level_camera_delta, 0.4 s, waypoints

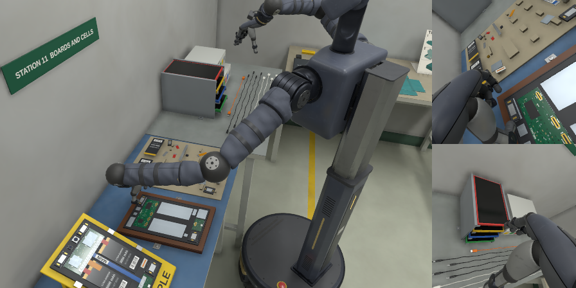R 155 528 1401, 0 100 0, -67 0 74, 96, tips 15 -12 123, 21 106 124, 4 106 125, -13 107 122, -28 104 102. L -238 908 851, 0 100 0, -24 0 -97, 36, tips 15 -11 113, 15 -82 113, 6 -43 74, -10 -40 66, -22 -39 59. Base. Camera 957, 3 61 79, 100 -5 0

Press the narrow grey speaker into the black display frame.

R500500500 L498526500501503499495t500496498i500504497m500500500r500501499l500500500 B500500500
